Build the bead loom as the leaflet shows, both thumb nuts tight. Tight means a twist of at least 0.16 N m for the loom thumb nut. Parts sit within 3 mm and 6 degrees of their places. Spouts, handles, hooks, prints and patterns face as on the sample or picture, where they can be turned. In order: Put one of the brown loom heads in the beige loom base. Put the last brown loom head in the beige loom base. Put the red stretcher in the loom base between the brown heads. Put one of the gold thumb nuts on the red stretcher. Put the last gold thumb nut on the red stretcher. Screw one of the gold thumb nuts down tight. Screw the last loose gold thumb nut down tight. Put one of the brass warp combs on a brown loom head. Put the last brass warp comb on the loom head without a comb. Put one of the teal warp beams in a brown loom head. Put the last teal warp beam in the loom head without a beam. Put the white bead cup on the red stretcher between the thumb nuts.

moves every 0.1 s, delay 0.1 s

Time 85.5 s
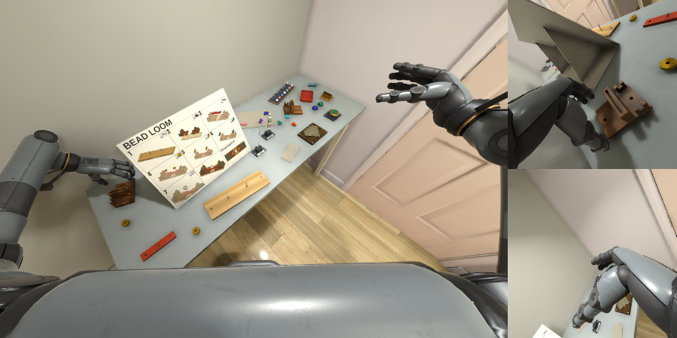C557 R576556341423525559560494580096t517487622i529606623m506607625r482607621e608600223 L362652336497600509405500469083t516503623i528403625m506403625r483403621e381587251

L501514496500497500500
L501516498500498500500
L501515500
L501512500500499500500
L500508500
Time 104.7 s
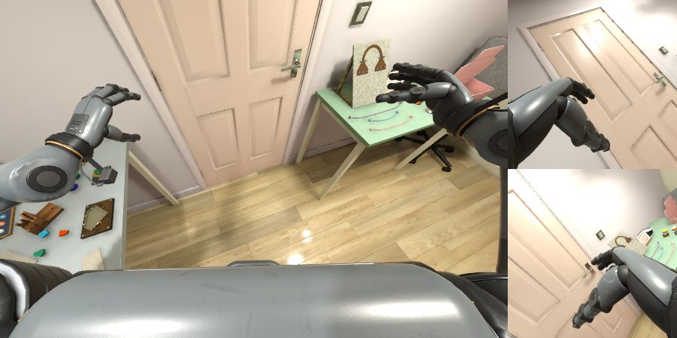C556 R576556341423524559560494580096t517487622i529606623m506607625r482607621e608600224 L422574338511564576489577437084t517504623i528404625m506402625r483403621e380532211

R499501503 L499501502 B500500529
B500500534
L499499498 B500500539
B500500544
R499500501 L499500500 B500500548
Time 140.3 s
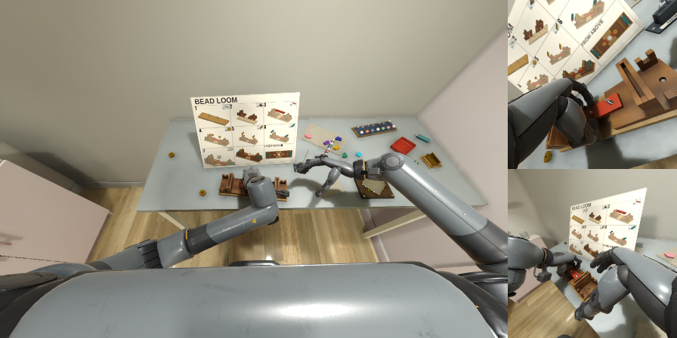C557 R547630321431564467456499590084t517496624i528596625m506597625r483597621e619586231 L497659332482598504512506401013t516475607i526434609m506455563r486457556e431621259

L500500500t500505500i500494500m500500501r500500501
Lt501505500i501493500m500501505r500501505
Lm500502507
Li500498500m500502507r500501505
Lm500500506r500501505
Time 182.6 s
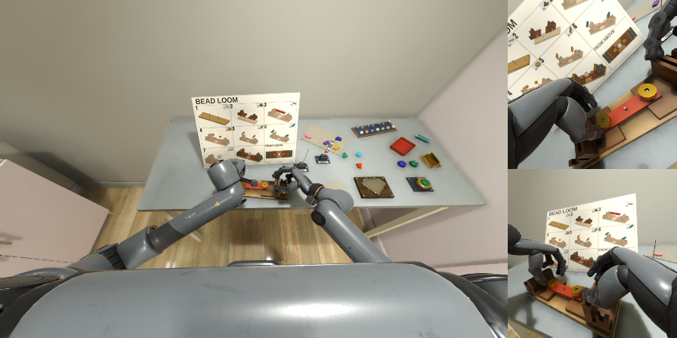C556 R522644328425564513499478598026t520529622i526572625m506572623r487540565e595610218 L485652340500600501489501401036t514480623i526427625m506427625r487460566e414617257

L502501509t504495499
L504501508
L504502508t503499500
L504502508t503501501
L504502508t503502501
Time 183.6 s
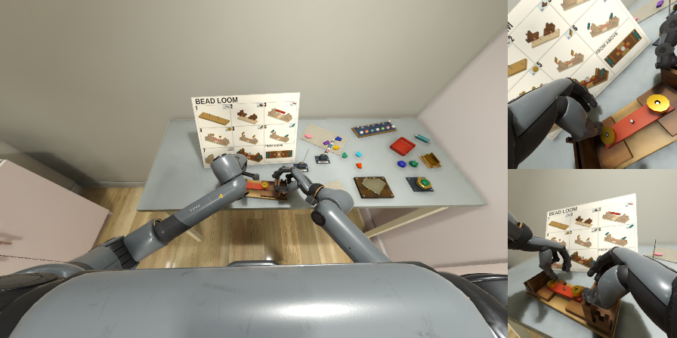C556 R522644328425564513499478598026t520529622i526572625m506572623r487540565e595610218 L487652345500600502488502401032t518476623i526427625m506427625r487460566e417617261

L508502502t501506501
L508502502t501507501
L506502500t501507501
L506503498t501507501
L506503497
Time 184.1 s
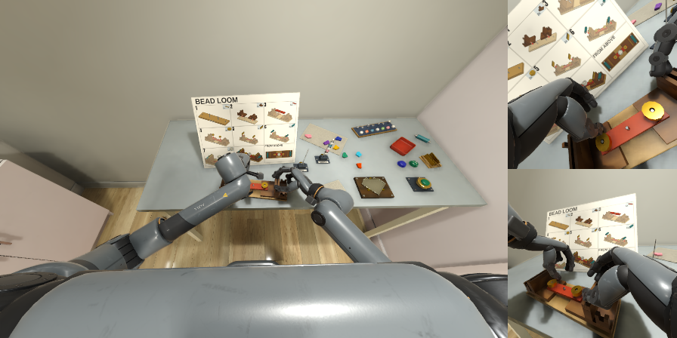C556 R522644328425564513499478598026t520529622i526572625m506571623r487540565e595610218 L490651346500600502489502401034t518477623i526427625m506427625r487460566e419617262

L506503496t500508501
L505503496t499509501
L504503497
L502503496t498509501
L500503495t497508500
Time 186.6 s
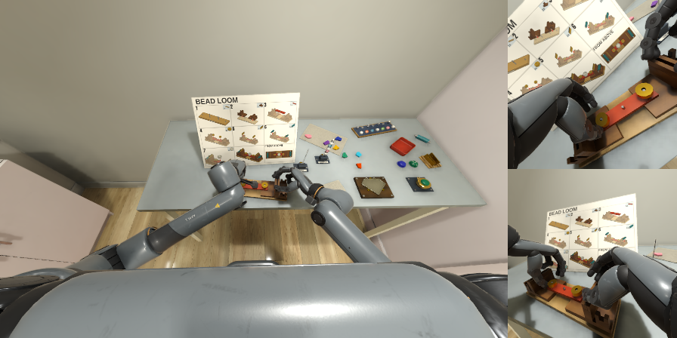C556 R522644329425564513499478598026t520529622i526572625m506572623r487540565e595610218 L485652339500600501488501401037t515480623i526427625m506427625r487460566e414617256

L500501510
L501501509t504493499
L501501509
L502501509t504496500
L504501508t504497500
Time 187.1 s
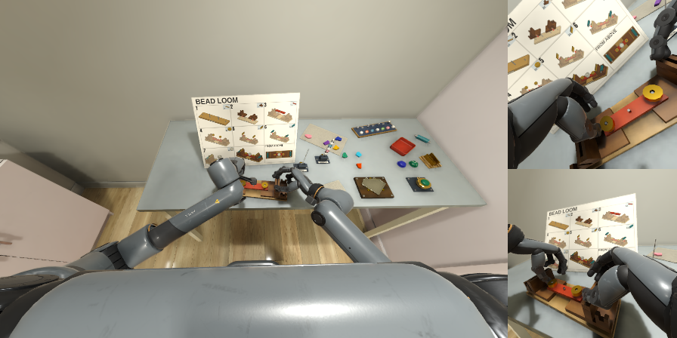C556 R522644328425564513499478598026t520529622i526572625m506572623r487540565e595610218 L484652342500600502488502401033t516477623i526427625m506427625r487460566e414616258

L505501507t504498500
L506501507t504498500
L507501507t504499500
L507501507
L507502506t505500501
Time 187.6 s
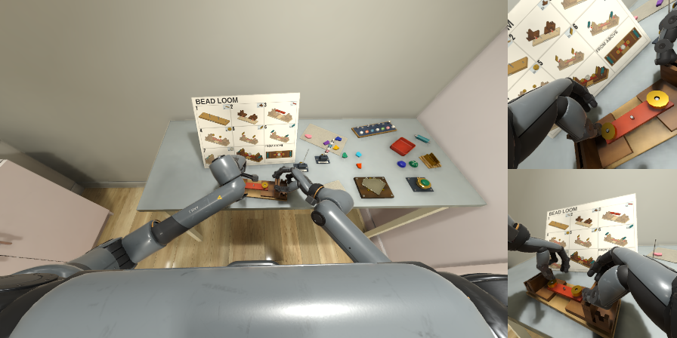C556 R522644328425565513499478598026t520529622i526572625m506572623r487540565e596610218 L486652344499600502488502401033t516477623i526427625m506427625r487460566e416616260

L506502506
L506502506t502503501
L506502506t500504500
L505501506t498503500
L504501505t497502500
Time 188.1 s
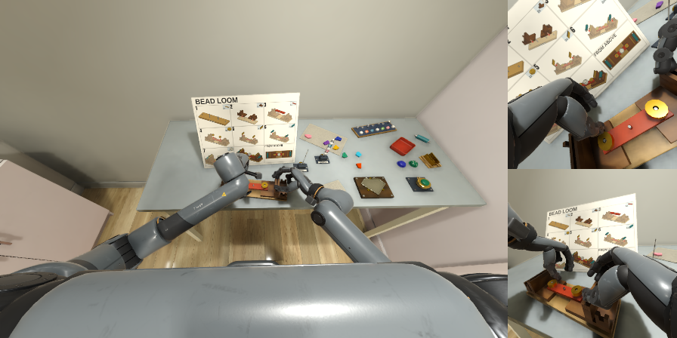C556 R522644328425564513499478598026t520529622i526572625m506572623r487540565e595610218 L489652346500600502489501401034t520478624i526427625m506427625r487460566e418617262

hold
hold
L500500502t499499500i500501500
L500495502500499500500t499497500m500501500
L500491502500498500500t500492498i500504499m500504499r500500499
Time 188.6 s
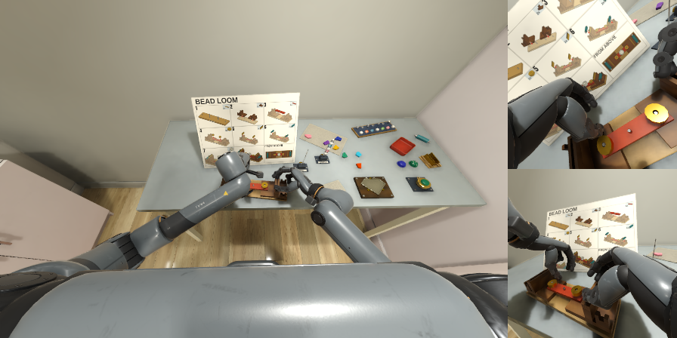C556 R522644328425564513499478598026t520529622i526572625m506572623r487540565e595610218 L489651347500600502489502401035t517479624i526428625m506427625r487460566e419617263

L500490497500493500500t500498500i500501500m500501500r500500501
L500493492499487500500t500501500m500501500r500500501
L500497489499483500500
L500499489500481501500m500501500
L499501488500480501500e514507493
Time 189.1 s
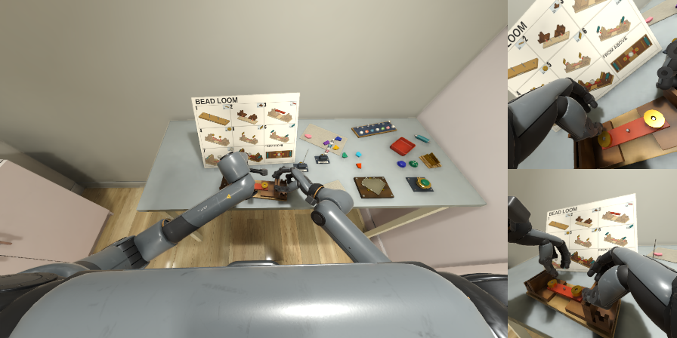C556 R522644328425564513499478598026t520529622i526572625m506572623r487540565e595610218 L489647343500600502506502400031t517476623i526429625m506429624r487460567e422619261

L499503488499481500500
L499506489499483500500
L500510491499486501500
L501512496499492501500
L501513501
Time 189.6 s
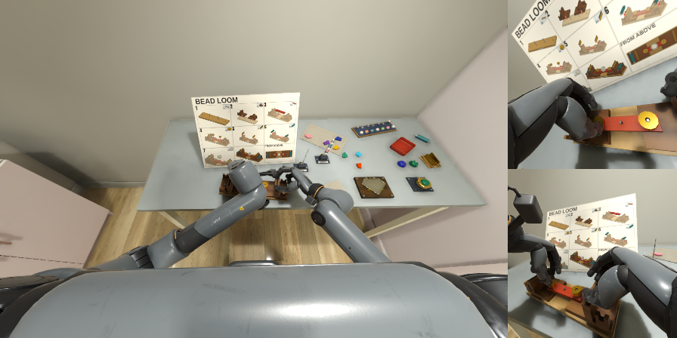C556 R522644328425564513499478598026t520529622i526572625m506572623r487540565e595610218 L488649335500600502540502408031t517477624i526429625m506430624r487460567e430622255

L500509503500499500500
hold
hold
hold
L500502503499501500500i500505500m500504500
hold
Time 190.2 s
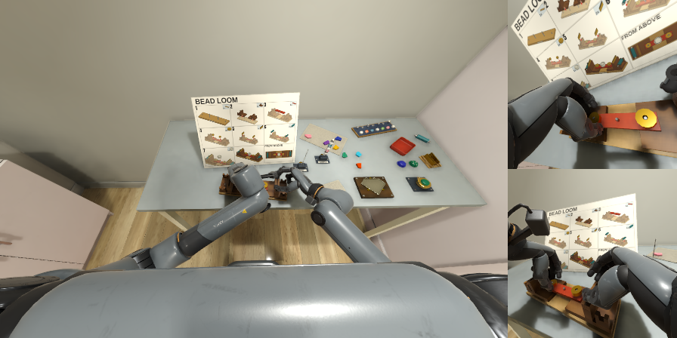C556 R521644328425564513499478598026t520529622i526572625m506572623r487540565e595610218 L488652335499600502541502409031t517477624i526429625m506430624r487460567e430623255

Li500505500m500504500
L501502503500501500500i500505500m500504500
Li500505500m500504500
L500501502500502500500i500505500m500504500
L501501502500507500500i500505500m500504500
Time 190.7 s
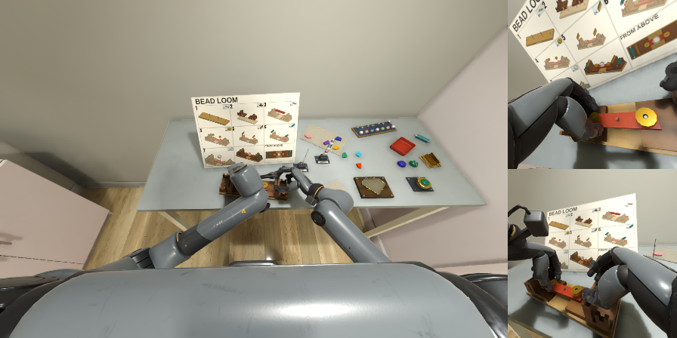C556 R522644328425564513499478598026t520529622i526572625m506572623r487540565e595610218 L488652335500600502539502408024t517478624i525437625m506436624r487460567e430622255

L501502503499513500500i500505500m500504500
L501502503499516500500i499506500m500504500
L501501503500516500500i500500499m500505500e481494502
L501502502500516500500t500490498i500505498m500502499r500500499
L502502502500517500500t501475493i499512495m500507495r500500497
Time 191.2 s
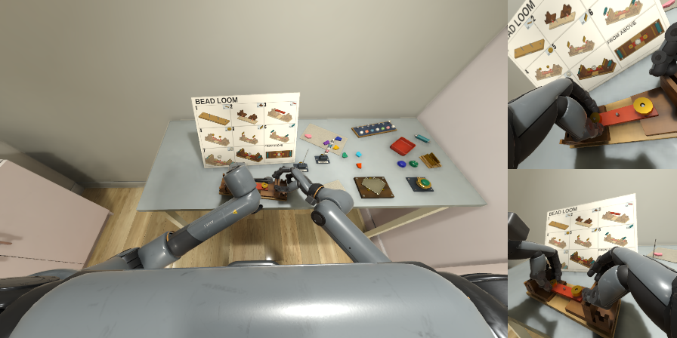C556 R522644328425564513499478598026t520529622i526572625m506572623r487540565e595610218 L488652336499600502515502401020t518478624i525441625m506442625r487460567e421620255

R502520498 L502502502499517500500t502463486i498518492m500513492
L501501503499516500500t503462484i498520491m500515491r500500497
L501501503500516500500t503462485i498521491m500516492r500500497
L501501503500516500500r500500497
L501501503500516500500r500500497
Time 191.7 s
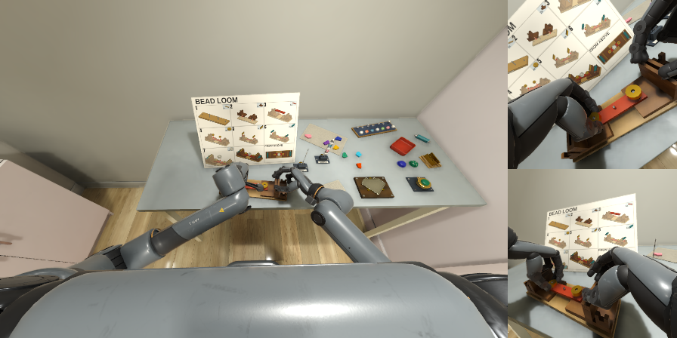C556 R522644328425564513499478598026t520529622i526572625m506572623r487540565e595610218 L488652335499600502484502401016t518475623i524442625m506442623r487460562e412616256

L501501503499516500500r500500497e483489507
L501501503499516500500
L501502503500517500500t502462484r500499498
L501501503500517499500
L500501503499516500500
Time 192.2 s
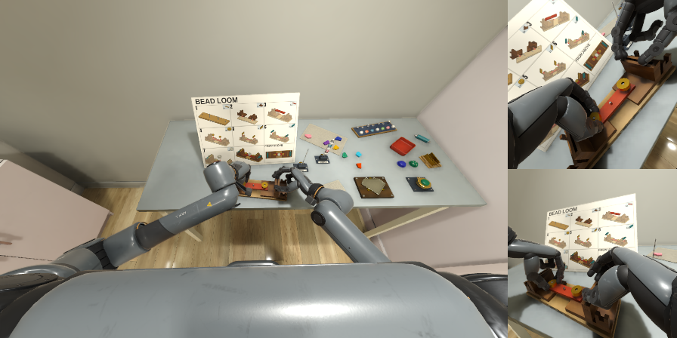C556 R522644328425564513499478598026t520529622i526572625m506572623r487540565e595610218 L489652335499600502455501410016t519475623i524443625m506443624r487459558e405610260

L500502503499512500500t500462484r500499498
L500502503500508500500
L500501503500506500500
L500501504500505500500
L500502504499505500500
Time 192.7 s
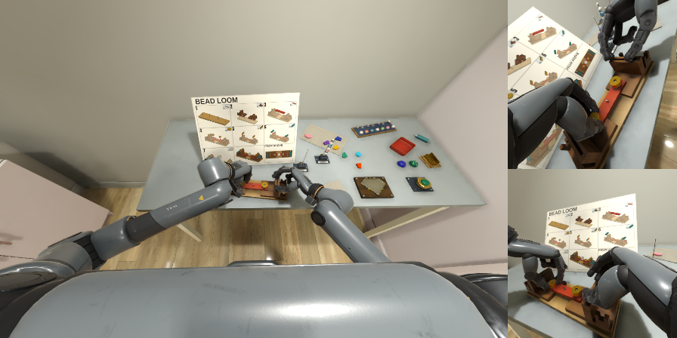C556 R522644328425564514499478598026t520529622i526572625m506572623r487540565e595610218 L489652335500600502440501420016t520475623i524442625m506442624r487458556e401607262

L500502504499505500500
hold
L500501504500502501500
L500501504500501501500t498463484r500499500
hold
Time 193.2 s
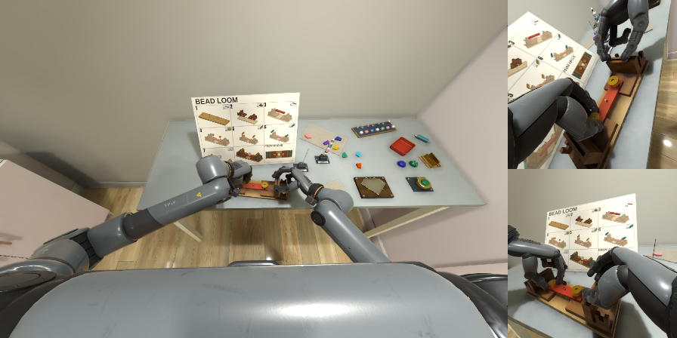C556 R522644328425564514499478598026t520529622i526572625m506572623r487540565e595610218 L489652335500600502436501423016t520475623i524442625m506442624r487458556e400606263

hold
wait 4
Lt497463484
hold
hold
hold
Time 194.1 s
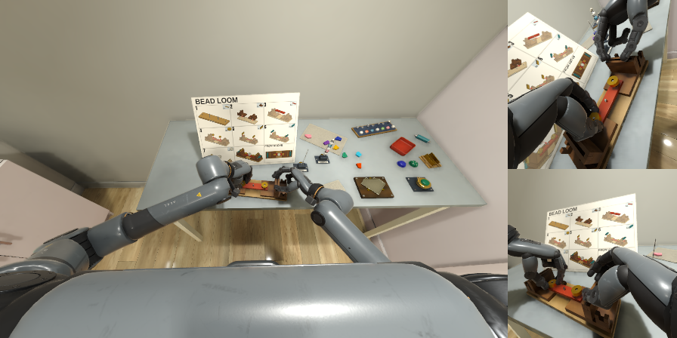C556 R522644328425564514499478598026t520529622i526572625m506572623r487540565e595610218 L489652335500600502436501423016t519475623i524443625m506442624r486457556e400606263

L501502503
hold
L500501503
hold
L501502503
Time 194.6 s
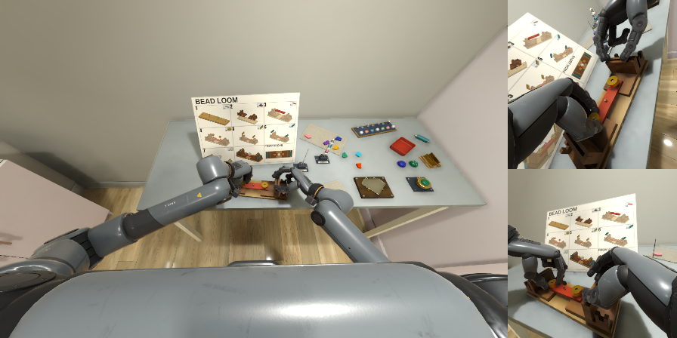C556 R522644328425564514499478598026t520529622i526572625m506572623r487540565e595610218 L489652335500600502436501423016t518474623i524443625m506442624r486457556e400606263

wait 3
Lt498473491i499514494m500512494
Lt499492499i500504499m500504499
Lt500501500i500499500m500499500
Li500499500
Lt499501500i500499500m500498500
Lt499501500i500498500m500497500
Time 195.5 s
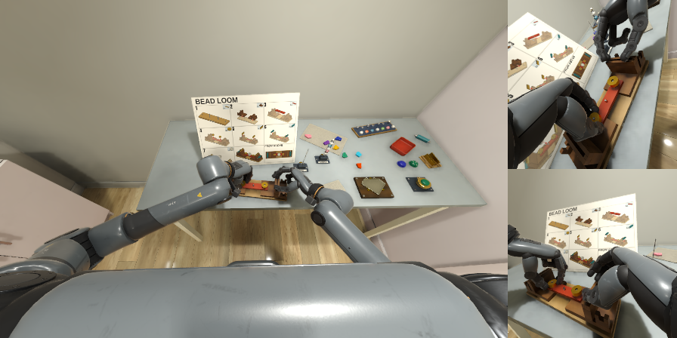C556 R522644328425564514499478598026t520529622i526572625m506572623r487540565e595610218 L489652335500600502436501423020t519477624i525441625m506440624r486457556e401606263

Lt499504499i501492499m500491500r500501502
Lt499506499i501488499m500489500r500501505
Lt499504500i501490500r500501505
Lt499499500r500501505
Lt499496500m500499500r500501505
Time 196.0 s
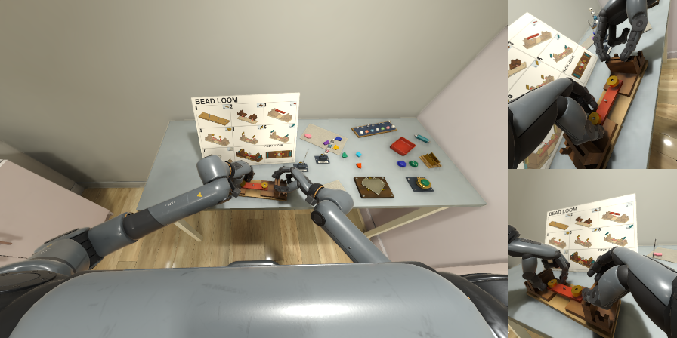C556 R522644328425564514499478598026t520529622i526572625m506572623r487540565e595610218 L489652335500600502436501423037t517482623i526429625m506429624r487459562e401606263

Lt500496500r500501504
Lr500501503
hold
Lr500500501
hold
hold
L501501502
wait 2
L501502502500498500500
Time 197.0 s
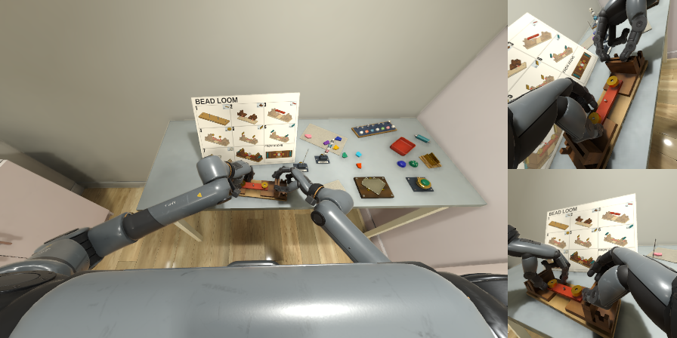C556 R522644328425564514499478598026t520529622i526572625m506572623r487540565e595610218 L489652335500600502436501423034t517479623i526428625m506428624r487460567e401606263

L501502503500487500500
L500502503499475500500
L499501503499469500500
L499501503500468501500
L499501503500468501500
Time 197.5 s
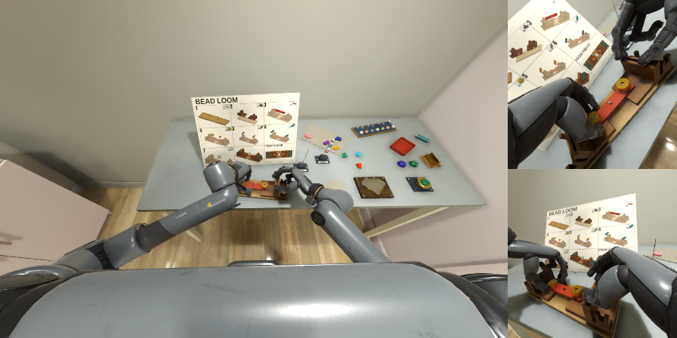C556 R522644328425564513499478598026t520529622i526572625m506572623r487540565e595610218 L488652335500600501468501405034t517478623i526428625m506428624r487460567e407613258

L500502503500471500500
L500501503500482500500
L500501503500493501500
hold
hold
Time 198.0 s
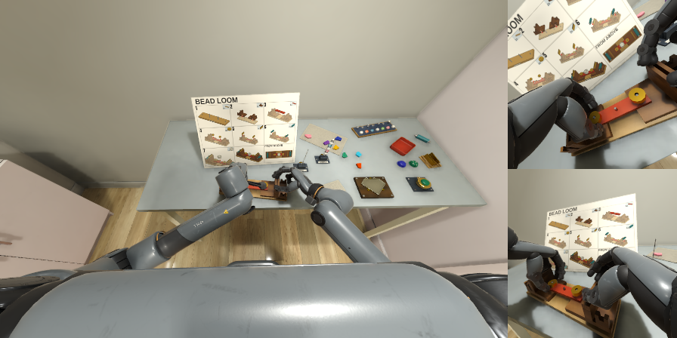C556 R522644328425564513499478598026t520529622i526572625m506572623r487540565e595610218 L488652335499600502501502400034t517478623i526428625m506428624r487460567e418619254

Lt500498500i500503500m500503500
L501502502500501500500t500496500i500505500m500505500
Li499505500m500505500
L501501503499501500500t500501500i499505500m500505500
L501501503499501500500i499505500m500505500
L501502503500502500500i499506500m500505500
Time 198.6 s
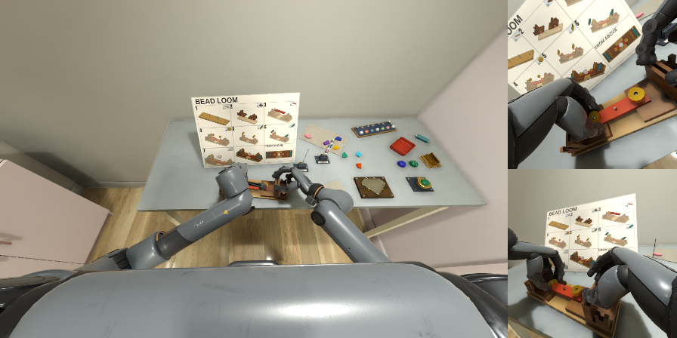C556 R522644328425564514499478598026t520529622i526572625m506572623r487540565e595610218 L488652335499600501500501400026t517477623i525435625m506435625r487460567e418619255

L501502502500507500500i499506500m500505500
L501501502500513500500i499506500m500505500e485492505
L501501503500515500500t500499500i500502499m500501500
L501502502499515500500t501485497i499508497m500506497r500500499
L501502501499515500500t502471491i499514494m500511494r500500497
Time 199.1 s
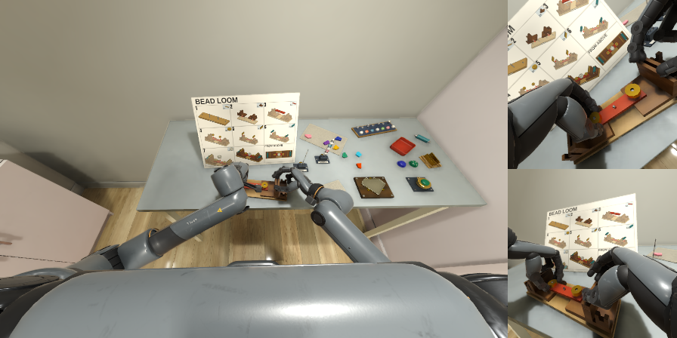C556 R522644328425564513499478598026t520529622i526572625m506572623r487540565e595610218 L488652335499600502481502402021t517478623i525440625m506440625r487460567e412616256

L501501502500516500500t503462485i498520491m500516491
L501501503500516500500t503465486r500500497
L501501503499515500500t503468488i498519492m500515493r500500497
L501500503499515500500t503464485i498521491m500516492r500500497
L502501502500515500500t501464485r500500497
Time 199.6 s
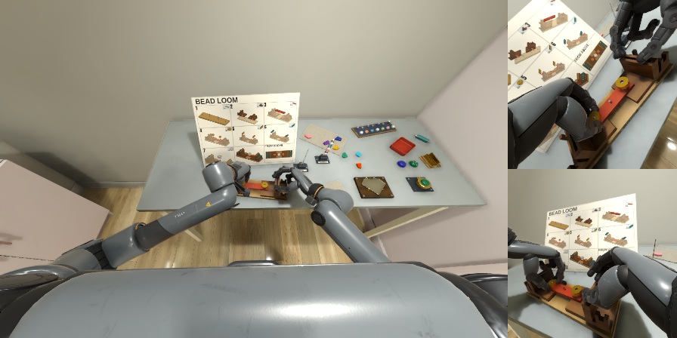C556 R522644328425564514499478598026t520529622i526572625m506572623r487540565e595610218 L488652335499600501454501411016t520474623i525441624m506443623r487460562e405610260

L502501502500516500500r500500497
L502501502499515500500t499464485m500514493
L502501502499509500500r500499498
hold
hold
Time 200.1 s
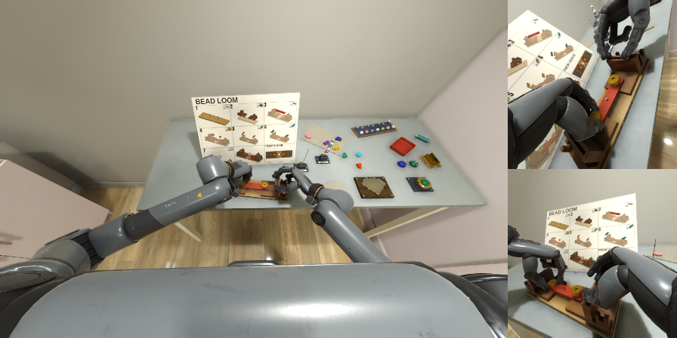C556 R522644328425564513499478598026t520529622i526572625m506572623r487540565e595610218 L488652335499600502436501423015t521474623i525441625m506444624r487459558e401606263

Lt498464485r500499499
hold
hold
hold
L502501502500501500500t497464485r500499499
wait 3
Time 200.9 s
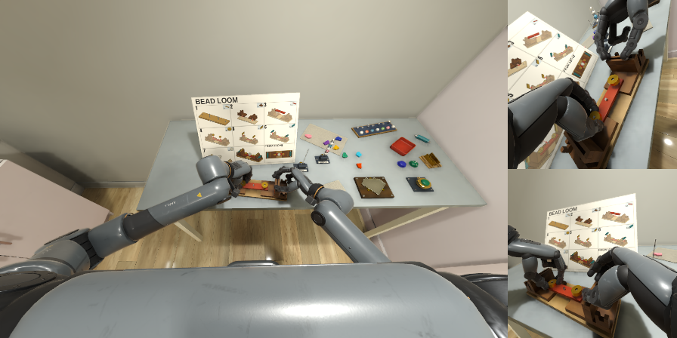C556 R522644328425565513499478598026t520529622i526572625m506572623r487540565e595610218 L489652335499600502436501423015t520474623i525441625m506443624r486457556e401606263

hold
Lt496464485
hold
hold
Lt498481494i499511496m500507496
Lt501500500i500499500m500501500
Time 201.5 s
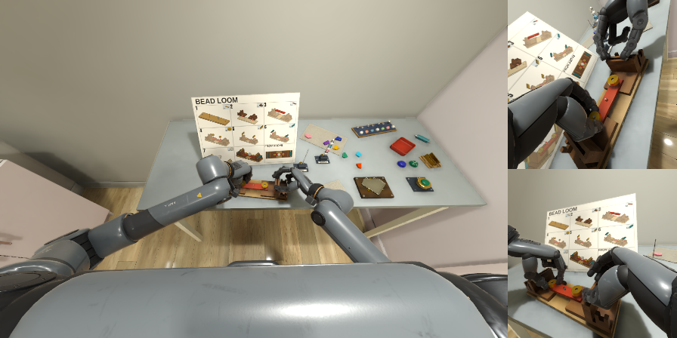C556 R522644328425564513499478598026t520529622i526572625m506572623r487540565e595610218 L489652335499600502436501423015t518474623i525441625m506443624r486457556e401606263

Lt501501500m500499500
Lt500501500i500499500m500499500
Lt499501500i500498500m500498500
Lt499502500i500497500m500497500
Lt498506500i501490500m500487500r500502504
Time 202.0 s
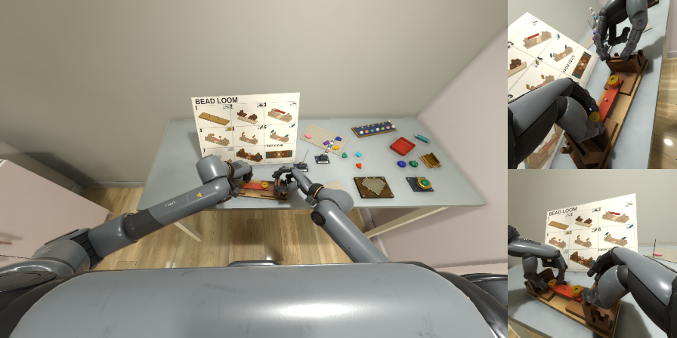C556 R522644328425564513499478598026t520529622i526572625m506572623r487540565e595610218 L489652335499600502436501423022t520478623i525438625m506440624r486457556e401606263

Lt498505500m500485500r500503506
Lt498502500m500491500r500502507
Lt499497500m500498500r500500506
Lt499496500r500500504
hold
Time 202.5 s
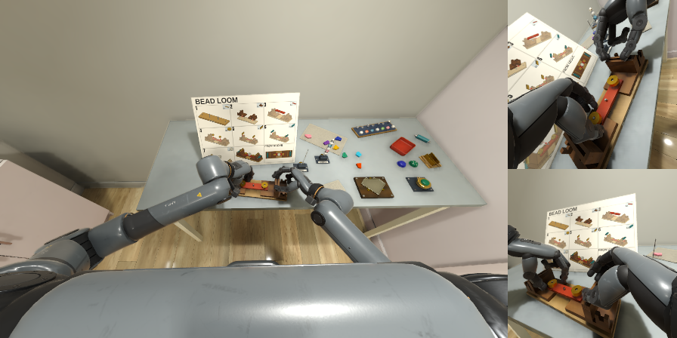C556 R522644328425564513499478598026t520529622i526572625m506572623r487540565e595610218 L489652335499600502436501424035t517480623i526429625m506428624r487459565e401606263

Lr500500501
Lr500500501
hold
R501512499496500499500t497493501m500500502 L501499502i500499500
R500498499498500499500m500501502r500500501 L501494502
R496489500499501497500t497492502i500501500 L499488503498498496500
R491484502499502491500t498494501 L494484502495495490500
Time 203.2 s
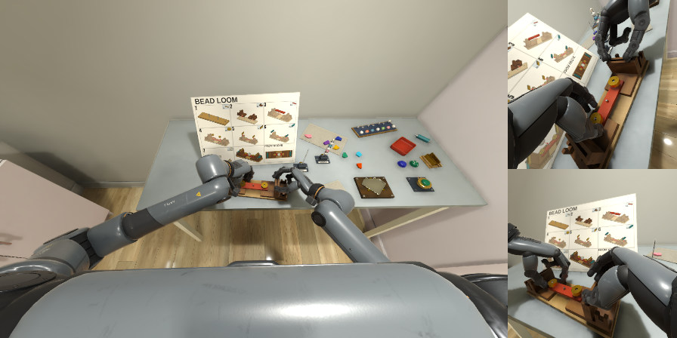C557 R521642327426566513499479598033t518523623i526572625m506573625r487540566e592611215 L488649335501600501437501423034t517479624i526428625m506428624r487460567e399605261

R487489501497504483500 L487485501492492483500
R483497501494507476500 L484488501491489477500
R482502503493508472500 L482492501491488474500
R484504504492508471500 L483494501492488473500e484492471
R485505504492507472500 L484495501493488474500
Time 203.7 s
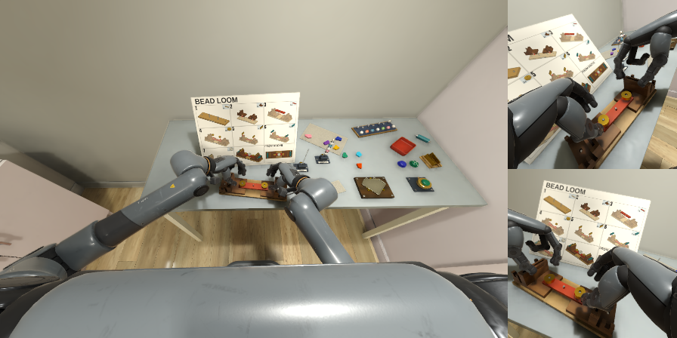C557 R515641329462592512503489599036t517520624i526573625m506573625r487540566e571622220 L482643335543590490455511412034t517478623i526428625m506428624r487460567e391602250

R486505503492507475500e482510542 L485496501494489476500
R488505503493506479500e495506546 L486497500496491480500
R490506503494505483500e500502543 L487498500498492484500
R494507502495503488500e500500530 L491501500499494489500
R497507501497501494500e499499514 L496504500499497494500
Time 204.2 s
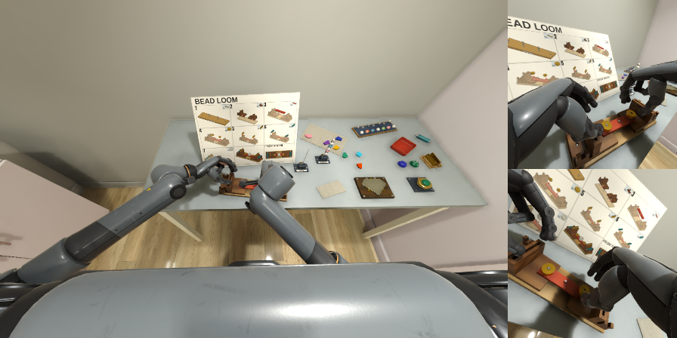C557 R510644330496600503511498599036t517520624i526573625m506573625r487540566e566625238 L476640335571570493474518405034t517478623i526428625m506428624r487460567e387599241

R499505500499500498500 L499504500
hold
L500501500
hold
hold
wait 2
